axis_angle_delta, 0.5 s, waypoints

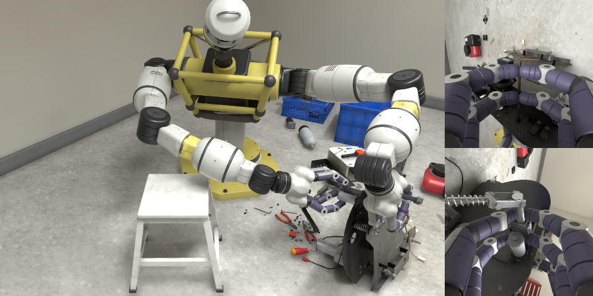R 600 532 347, -36 88 -29, -34 17 93, 12, tips 29 -15 234, 29 22 234, -29 28 234, -29 -32 234. L 736 708 386, -48 45 -75, 69 -33 -64, 0, tips 30 12 211, 29 -10 211, -29 -10 210, -29 12 210. Camera 1892 289 1221, -86 -15 -49, -18 98 2

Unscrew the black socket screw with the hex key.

right position: 0.1 0.0 0.0; rotation: -0.89 -0.15 0.44 1.1; gripper: 0.0; thumb: 0.0 2.0 -0.9; index: 0.1 -4.5 -2.7; middle: -0.1 -3.2 -1.2; ring: -0.1 3.7 -1.5
left position: -0.2 -0.2 -0.1; rotation: 0.76 0.27 -0.59 1.3; gripper: 1.4; thumb: 0.0 0.8 0.0; index: 0.0 -1.0 0.0; middle: 0.0 -1.0 0.1; ring: 0.0 1.0 0.1
